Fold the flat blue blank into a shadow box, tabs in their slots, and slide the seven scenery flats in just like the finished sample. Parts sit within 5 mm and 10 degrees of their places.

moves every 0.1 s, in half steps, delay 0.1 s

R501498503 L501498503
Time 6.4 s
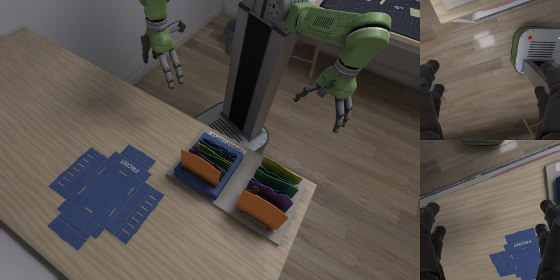C556 R471639413500600500564500423126t518426647i518574647m482574647r482426647e493592485 L592640377500600500436500577126t518574647i518426647m482426647r482574647e566598446

L501498503
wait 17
B504499505
B514497519
B526494537
R492504498 B537492552
B545490561
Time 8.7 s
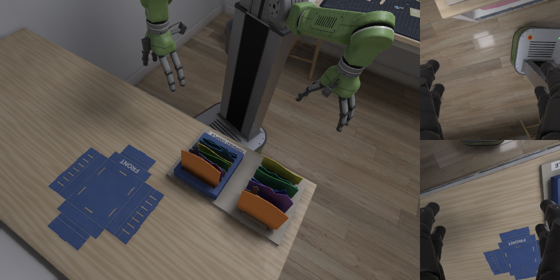C556 R472638405500600500569500428126t518426647i518574647m482574647r482426647e485592475 L596639378499600500431500572126t518574647i518426647m482426647r482574647e562598443

B547490564
B545491561
B538492552
B527494538
B513497520
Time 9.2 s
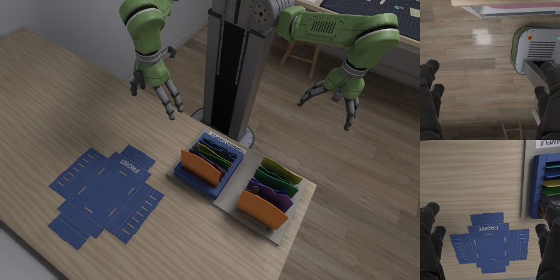C556 R471640376501600501583500445126t518426647i518574647m482574647r482426647e471592451 L597640377500600501417500555126t518574647i518426647m482426647r482574647e553598436

hold
hold
hold
hold
hold
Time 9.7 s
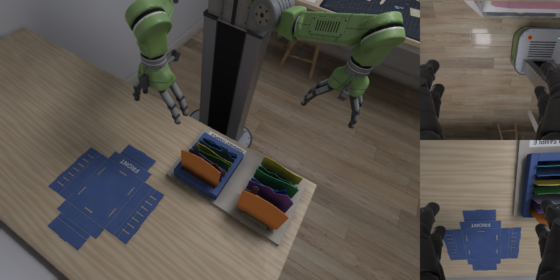C556 R474639375500600500584500446126t518426647i518574647m482574647r482426647e471592450 L600639379500600500416500554126t518574647i518426647m482426647r482574647e553598435

hold
hold
hold
hold
R501500505 L501500505
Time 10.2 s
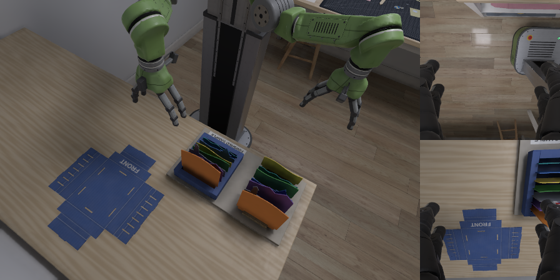C556 R473639374500600500584500446126t518426647i518574647m482574647r482426647e471592450 L599640377500600500416500554126t518574647i518426647m482426647r482574647e553598435

R498510503e499510497 L499508502e500510500
R497524501e499524497 L497522501e500524500
R497538501e500538500 L497538501e500538500
R499550502e500546500 L499550502e500548500
R501550503e500548500 L499552502e500550500
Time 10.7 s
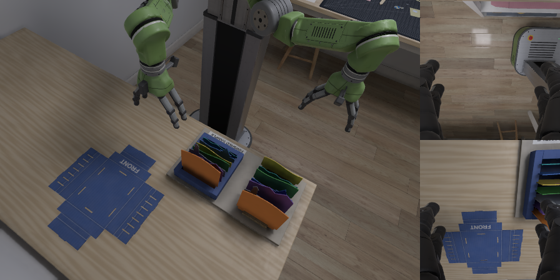C556 R473646374500600500584500446126t518426647i518574647m482574647r482426647e471599450 L599646377500600500416500554126t518574647i518426647m482426647r482574647e553605435

R501548503e500548500 L500548504e500548500
R501544503e500546500 L500544504e500546500
R500542504e500544500 L500540504e500544500
R498538503e500542500 L499538502e500542500
R499532502e499538497 L499532502e501536498
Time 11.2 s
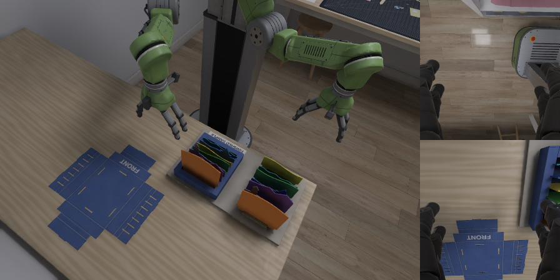C556 R473660374500600500584500446126t518426647i518574647m482574647r482426647e471612450 L599660378500600500416500554126t518574647i518426647m482426647r482574647e553618435

R499516502e501524498 L499516502e501522498
hold
hold
L500500504
hold
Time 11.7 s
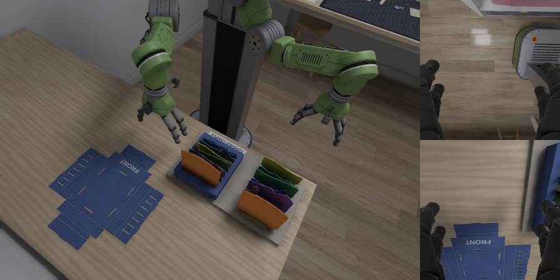C556 R473662374500600500584500446126t518426647i518574647m482574647r482426647e471615450 L599662378500600500416500554126t518574647i518426647m482426647r482574647e553621435

Lt500499500i500501500m500501500r500499500
R494502499500494500500 L494494494501514498500t500494500i500506500m500506500r500494500
R485504491497482501500 L485488482501536498500t500488500i500512500m500512500r500488500e507502492
R474504485497472501500 L476480467500560496500t500489500i500511500m500511500r500489500e509504489
R469504482497466501500 L468474455501578494500t500491500i500511500m500511500r500489500e509500485
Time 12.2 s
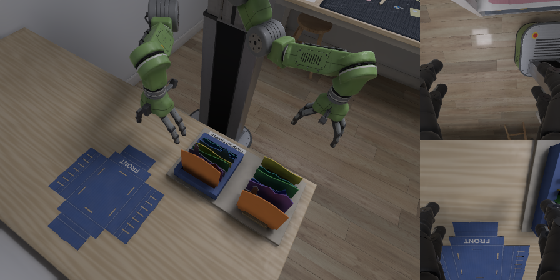C556 R471663373500600499589500454126t518426647i518574647m482574647r482426647e470615448 L597661375501600501427500568113t518565647i518435647m482435647r482565647e554621434

R465504477495460501500 L464470451502590492500t500494500i500511500m500511500r500489500e510494480
R462508475495456501500 L461472451501596494500t500495500i500511500m500511500r500489500e508496479
R458506473495454501500 L458472449500600493500t500495500i500511500m500511500r500489500e506498478
R453508470495454501500 L454470445497600493500t500493500i500511497m500511497r500489497e504496477
R451508466493450500500 L452468444496600495500t500492500i500511493m500511493r500489493e503496476
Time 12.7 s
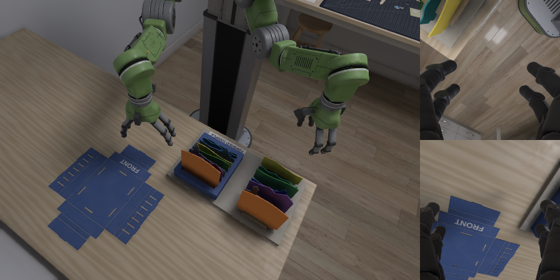C556 R461665365500600496600500492126t518426647i518574647m482574647r482426647e466613443 L587654360508600498506502600086t518554647i518452647m482452647r482548647e556620428

R449508465493448500500e487494487 L451470445494600494500t500492500i500512487m500512487r500488487e502500473
R448508467494446499500e475482471 L447474448493600496500t500491496i500508489m500508489r500492489e500500477
R449508465494446499500 L444476453493600496500t500491493
R452512467494448499500 L441478458493600496500t500491490i500502496m500502496r500498496
R456522472494450499500 L437482465492600498500
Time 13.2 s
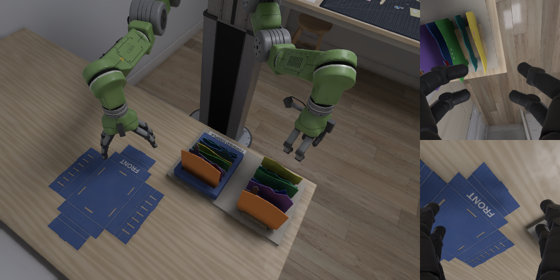C556 R447668355504600492591499541126t518426647i518574647m482574647r482426647e459608435 L573647345505599486584503554057t518539642i518467633m482467633r482533633e556618422

R462526477494452499500 L436486474491598499500t500497494i500501498m500501498r500499498
R471526483495454497500 L437488481492600502500t500497495
R478524487495458497500 L438490486491596504500t500497496
R481524489495462497500e482502480 L442492488492588505500t500496501i500507498m500507498r500493498
R484522492497468498500e485506482 L449494493493574503500t500500501i500500499m500500499r500500499
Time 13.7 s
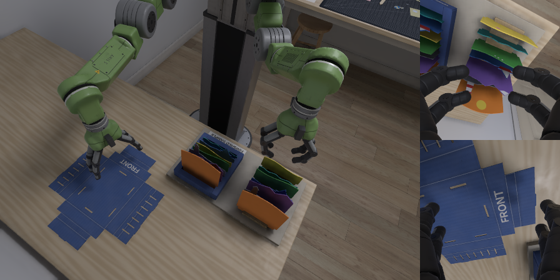C556 R439675349511599491566499575126t518426647i518574647m482574647r482426647e452607428 L555644338488597481594504466048t518533632i518468631m482468631r482532631e555615419

R488518493498476499500 L458494496493558503500t500499499i500502500m500502500r500498500
R492512498497484501500 L473496498496536502500t500500497i500497501m500497501r500503501
L489498503499516502500
hold
R501498503
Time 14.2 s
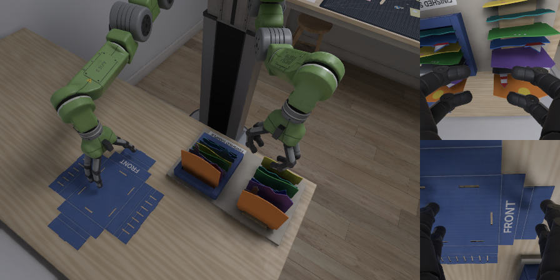C556 R436679347513599492552500585126t518426647i518574647m482574647r482426647e451607426 L547643337480597484574505433047t518532631i518469630m482469630r482531630e555614418

Lr500501500
hold
hold
hold
R500498504 L500496504
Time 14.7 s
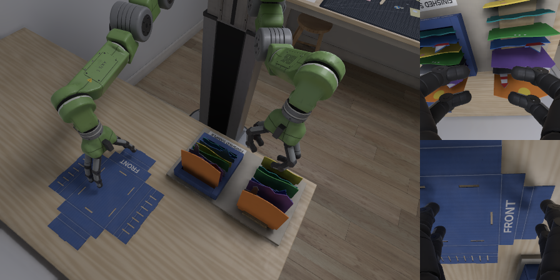C556 R436679347513599492552500585126t518426647i518574647m482574647r482426647e451607426 L547643337480597484574505433047t518532631i518469631m482469631r482532631e555614418

hold
R500498504
R500498504
hold
R499500502 L496498502
R499514502e498510496 L485498505
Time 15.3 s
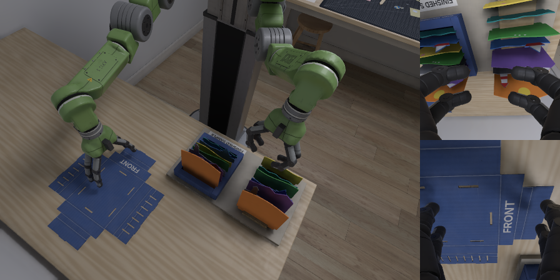C556 R436679347513599492552500585126t518426647i518574647m482574647r482426647e451607426 L547643337480597484574505433047t518532631i518469631m482469631r482532631e555614418

R500524504 L474496508
R500526504 L466494510
R497520501 L461492511
R498520503 L454494515
R497516505 L448494513
